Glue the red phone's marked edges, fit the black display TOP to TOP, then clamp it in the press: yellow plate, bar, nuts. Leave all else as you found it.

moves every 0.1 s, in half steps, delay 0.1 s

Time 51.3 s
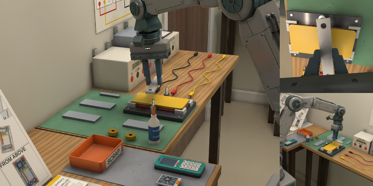C522 R509615552510599497405510530023e558539487

R507514495
hold
hold
hold
hold
R500502500
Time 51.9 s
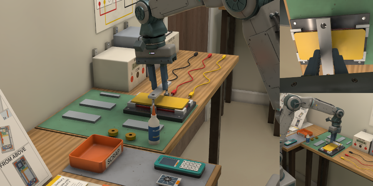C522 R512618550510599495409512539023e559538486

R500506502
R500510500
R500510500
R500510500
R500512500
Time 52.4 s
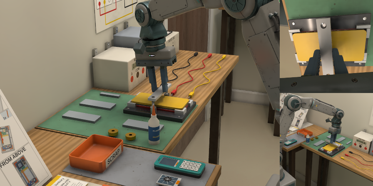C522 R512620550511599495409512539023e558538486

R500512500
R500510500
R500510500
R500512500
R500512500
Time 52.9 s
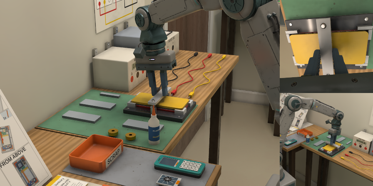C522 R512624550510599495409512539023e557539486

R500512500
R500510500
R500506500
hold
hold
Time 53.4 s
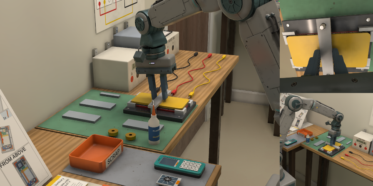C522 R512626550510599495409512539023e557539487

R502502500500502500510
hold
R500500500500500500500
hold
R500500500
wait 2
R500482500
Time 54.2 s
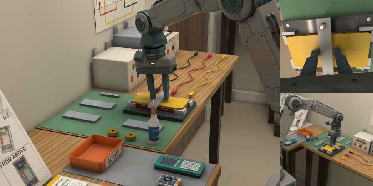C522 R512626550510599495409511540033e557539487

R498462498500498500509
R496440491500488502500
R490436479497472503500
R481458457495444505500
R470490436494416507500
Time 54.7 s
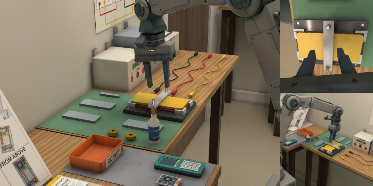C522 R510614545509599495402510519042e562536484

R465514422494398509500
R464522418494390509500
R464526416494388509500
R462526415496388509500
R462526417496388507500
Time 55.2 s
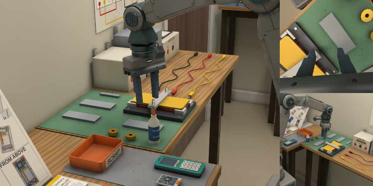C522 R501618526505600498422503437042e566534479

R462526417498390508500
R463524420498392508500
R468522425501398506500
R474518443501422504500
R482512461500450502500
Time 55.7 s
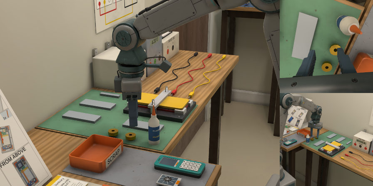C522 R492625506500600500506500400042e568533475

R492504482500476502500
hold
hold
hold
R502506500
R502512500
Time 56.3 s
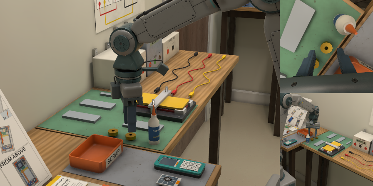C522 R490626502499600500522500402042e567533474

R500522500
R500528500
R500528500
R500524500
R500516500
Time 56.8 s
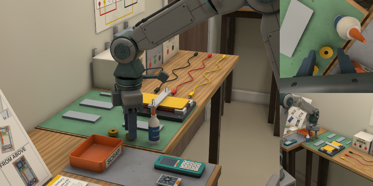C522 R491632502499600500521500402042e565534475

R500512500
hold
hold
hold
R500498500500500500460
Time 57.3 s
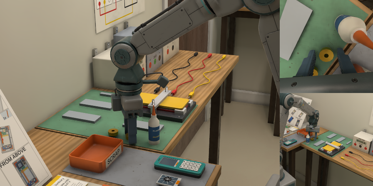C522 R491634502499600500521500402042e564534475

R500500500500500500460
R500500500500500500460
R502500500500500500490
R502500500500500500490
R500500500500500500490
hold
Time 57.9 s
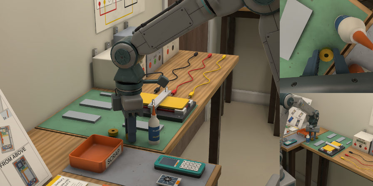C522 R491634502499600500521500402026e565534475

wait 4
R502484500500498500500
R503466505500492500500
R508448518500472500500
R514444536500448500500
R524454555500422500500
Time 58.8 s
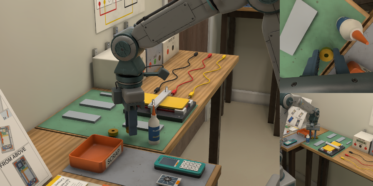C522 R491628504499600500530501405026e567533475

R532468567500400498500
R534476574500390498500
R532476575500386500500
R534476576500386500500
R534478576500388500500
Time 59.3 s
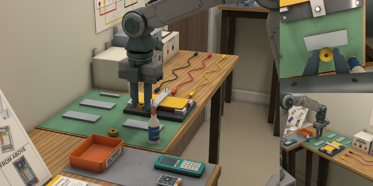C522 R500618522499600500595501470026e572532480

R532488567502398500500
R526500557502412500500
R518512537500440500500
R510518521500468500500
R503514507500488500500
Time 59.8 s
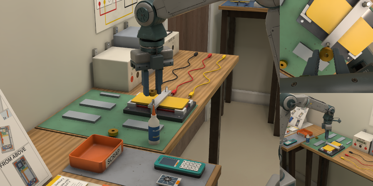C522 R506617536499600500592501540026e573533484

hold
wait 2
R500500500
R500502500
R500506500
R500510500
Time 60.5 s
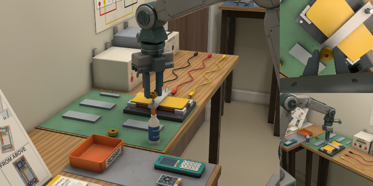C522 R506619537499600500589501545026e572533485

R500510500
R500510500
R500512500
R500512502
R500510500
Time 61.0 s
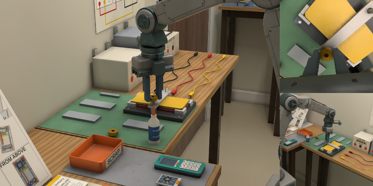C522 R506622537499600500589501545026e571534485

R500506500
hold
hold
R500502500500546500500
R500502500500594500500
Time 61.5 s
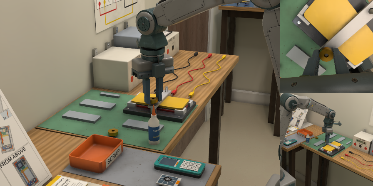C522 R506623537499600500590501543026e571534485

R500502500500618500500
R500502500500620500500e489500487
R500502500500620500500
R500502500500620500500
R500502500500620500500
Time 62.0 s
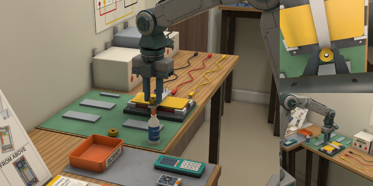C522 R506623537499600500582501443026e569534483

R500502500500620500500
R500502500500620500500
R498502500500620500500
R498502500500620500500
R500502500500620500500
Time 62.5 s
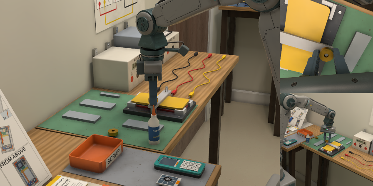C522 R506623537500600500489500401026e568534481

R500502500500620500500
R500502500500620500500
R500502500500620500500
R500502500500620500500
R500502500500620500500
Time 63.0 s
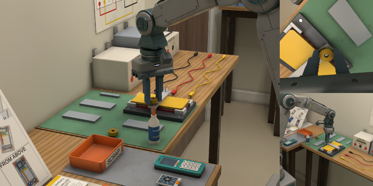C522 R506623537500600500404500473026e566534479

R500502500500618500500
R500502500500618500500
R500502500500620500500
R500502500500620500500e485502484
R500502500500620500500
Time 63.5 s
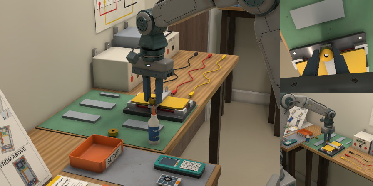C522 R506623537499600500430500571026e563534477

R500502500500620500500
R500502500500620500500
R500502500500620500500
R500502500500612500500
R500502500500572500500
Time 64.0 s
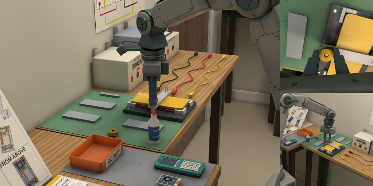C522 R506623537499600500518500598026e561535474

R500502500500528500500
hold
hold
R500502500500452500510
R500502500500404500500
